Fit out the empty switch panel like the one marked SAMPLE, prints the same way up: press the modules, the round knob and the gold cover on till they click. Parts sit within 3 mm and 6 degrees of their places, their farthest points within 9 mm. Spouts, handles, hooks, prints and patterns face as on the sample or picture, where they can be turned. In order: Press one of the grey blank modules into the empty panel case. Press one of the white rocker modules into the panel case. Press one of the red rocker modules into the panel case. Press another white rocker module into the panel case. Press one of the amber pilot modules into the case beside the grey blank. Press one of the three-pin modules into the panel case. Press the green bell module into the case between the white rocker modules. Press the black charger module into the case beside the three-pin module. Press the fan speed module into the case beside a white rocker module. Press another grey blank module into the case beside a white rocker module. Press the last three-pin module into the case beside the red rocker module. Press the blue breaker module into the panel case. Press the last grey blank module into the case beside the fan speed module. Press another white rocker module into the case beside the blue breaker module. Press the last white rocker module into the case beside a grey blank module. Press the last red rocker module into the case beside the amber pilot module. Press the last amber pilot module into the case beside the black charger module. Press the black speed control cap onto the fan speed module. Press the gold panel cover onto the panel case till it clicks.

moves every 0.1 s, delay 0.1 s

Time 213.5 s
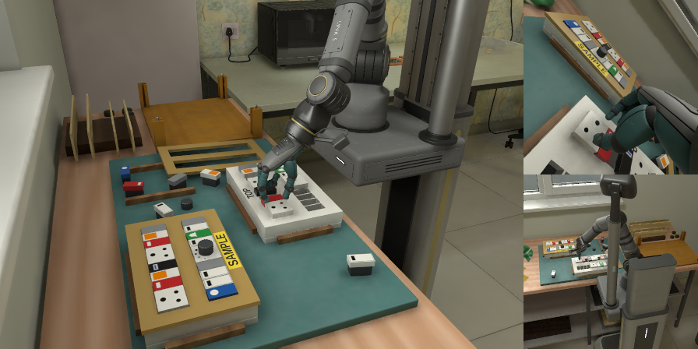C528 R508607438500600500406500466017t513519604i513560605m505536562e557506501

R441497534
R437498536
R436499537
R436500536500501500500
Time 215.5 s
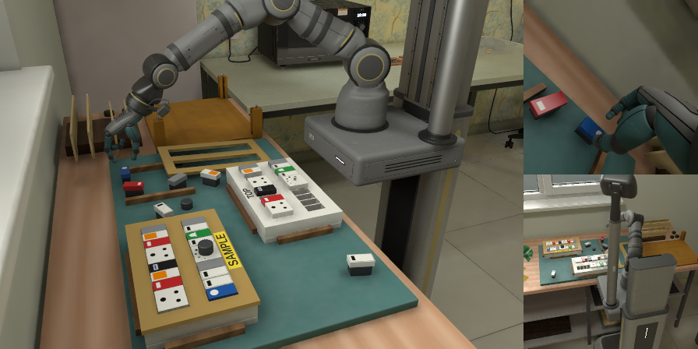C528 R423610484500600500405500467018t513518604i513560605m505537562e512531525

hold
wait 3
R501499499
hold
hold
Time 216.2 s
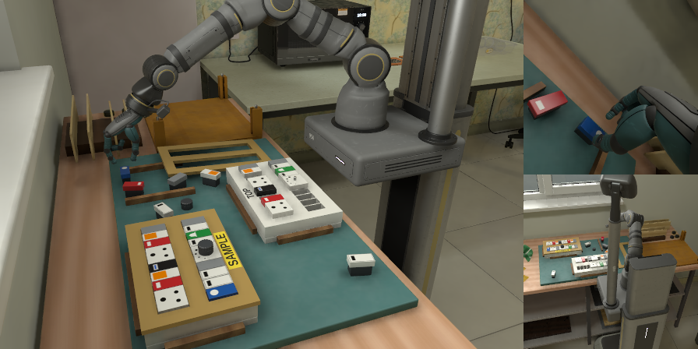C528 R423610484500600500405500467018t513518604i513560605m505537562e512531525

hold
hold
R500502501500501499500
R500504501
R500508501
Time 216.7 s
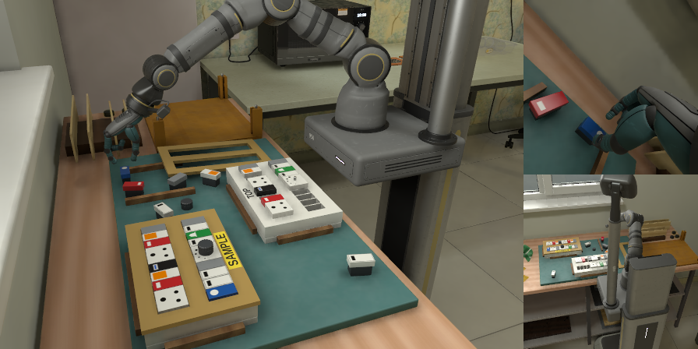C528 R423610484500600500405500468018t513518604i513560605m505537562e512531524

R500511500499501500500
R500514500
R500515500
R500514500500500500500
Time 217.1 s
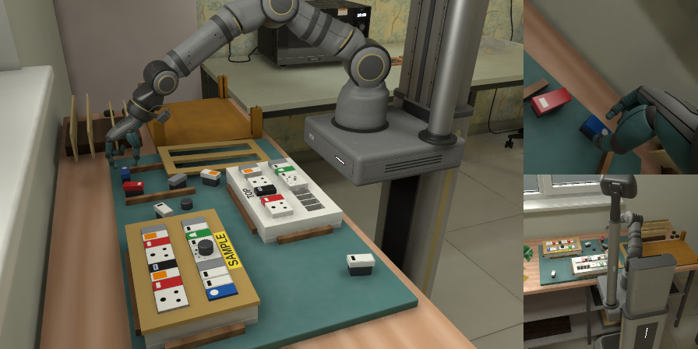C528 R423614484500600499405500469018t513518604i513560605m505537562e511532524

R500511500
hold
R499503501
hold
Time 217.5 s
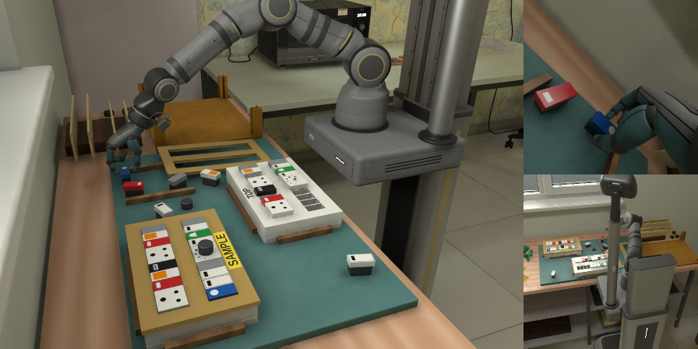C528 R423617484501600500405500469018t513518604i513560605m505537562e510534523

hold
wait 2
Rt500505500i500496500
hold
Rt500505500i500496500
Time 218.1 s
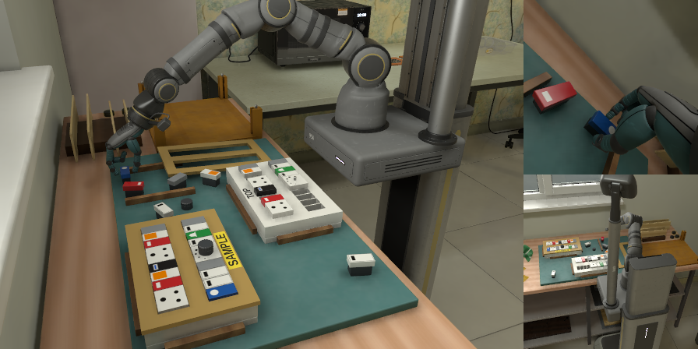C528 R423618484500600500405500469015t513520604i513559605m505537562e510534523

Rt500504500i500496500
Rt500504500i500496500
Ri500496500
Rt500503499i500497499
Rt500508497i501492497m500500498
